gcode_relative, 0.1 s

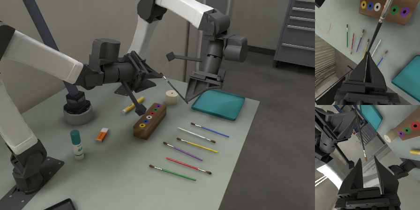R 266 79 168, 40 88 -26, -52 -2 -86, 36. L 371 87 123, -6 -52 -85, 1 85 -52, 4. Camera 541 -618 567, -30 78 -55, 93 37 1

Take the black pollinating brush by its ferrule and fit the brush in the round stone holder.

T1 G91 G1 X4.5 Y5.2 Z-1.2 A-0.1 B0.0 C-0.2 S28.1
T2 G91 G1 X0.0 Y0.0 Z0.0 A0.0 B0.0 C0.0 S0.0
